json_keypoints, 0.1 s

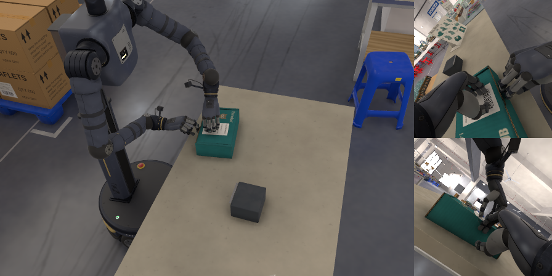R 381 -19 48, 75 3 -66, 66 3 75, 24, tips 14 27 125, 24 66 125, 6 66 126, -10 40 66, -22 39 60. L 450 -21 91, 1 0 -100, -13 99 -1, 24, tips 13 -28 123, 20 -67 125, 4 -68 125, -13 -70 121, -28 -72 109. Base. Camera 799 -1213 1264, -20 68 -71, 97 22 -7
{"right": {"points": [291.4, -22.4, 127.3, 366.4, -19.6, 31.1, 395.6, -18.4, 64.0], "thumb": [14.5, 27.0, 124.8], "index": [24.0, 66.1, 125.5], "middle": [6.3, 66.0, 125.6], "ring": [-10.0, 40.1, 65.9], "little": [-21.7, 38.6, 59.8]}, "left": {"points": [448.9, -20.3, 210.8, 447.1, 1.2, 90.7, 452.7, -42.8, 90.9], "thumb": [12.7, -28.1, 123.3], "index": [20.4, -67.0, 124.8], "middle": [4.1, -67.8, 124.6], "ring": [-12.8, -70.2, 121.3], "little": [-27.6, -72.3, 109.2]}, "base": [0.0, 0.0, 0.000]}

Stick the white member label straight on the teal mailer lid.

{"right": {"points": [292.2, -22.4, 127.0, 367.0, -19.6, 30.7, 396.4, -18.4, 63.7], "thumb": [14.6, 27.0, 124.8], "index": [23.2, 66.3, 125.5], "middle": [6.3, 66.2, 125.8], "ring": [-10.1, 40.1, 65.8], "little": [-21.4, 38.6, 59.7]}, "left": {"points": [447.8, -19.3, 205.0, 444.7, 4.7, 85.0, 450.7, -42.9, 84.9], "thumb": [14.7, -26.1, 124.0], "index": [20.6, -67.6, 125.1], "middle": [4.1, -68.9, 125.6], "ring": [-12.8, -70.3, 121.4], "little": [-27.6, -72.1, 109.2]}}
